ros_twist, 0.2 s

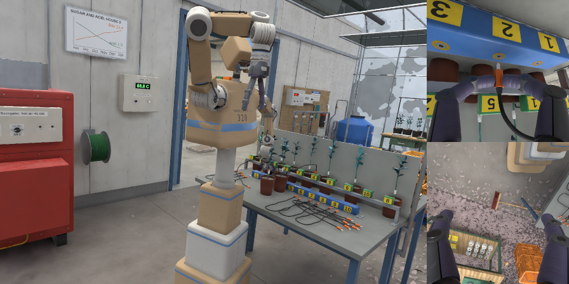R 275 -364 582, 0 0 -100, 0 100 0, 126, tips 0 -74 146, 0 74 147. L 19 658 81, -7 67 -74, -99 -11 0, 7, tips 0 13 130, 0 -11 131. Base. Camera 648 -1255 625, -49 85 -18, 85 52 9

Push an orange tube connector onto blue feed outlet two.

right_twist: {linear: {x: 0.000, y: 0.000, z: 0.000}, angular: {x: 0.00, y: 0.00, z: 0.00}}
right_gripper: {position: 0.126}
right_thumb: {thumb_x: 0.000, thumb_y: 0.000, thumb_z: 0.000}
right_index: {index_x: 0.000, index_y: 0.000, index_z: 0.000}
left_twist: {linear: {x: -0.005, y: -0.002, z: -0.033}, angular: {x: 0.00, y: 0.00, z: 0.00}}
left_gripper: {position: 0.000}
left_thumb: {thumb_x: 0.000, thumb_y: 0.000, thumb_z: 0.000}
left_index: {index_x: 0.000, index_y: 0.000, index_z: 0.000}
cmd_vel: {linear: {x: 0.000, y: 0.000}, angular: {z: 0.00}}
